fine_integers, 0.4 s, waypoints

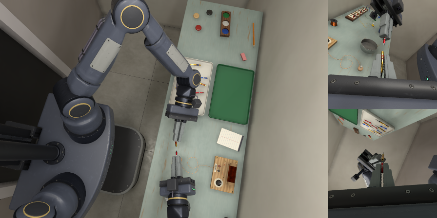R 442 76 193, -19 92 -34, -82 -34 -46, 4. L 429 154 177, 2 -95 -31, -93 -13 34, 6. Camera 395 73 982, -5 22 -98, 98 21 0
44170,7639,19295,-18339,8390,8325,396,42886,15444,17657,16441,-11013,8230,567

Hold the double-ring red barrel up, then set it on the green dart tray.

44143,7653,19308,-18340,8385,8329,15,42987,14775,17971,15871,-11294,8030,0
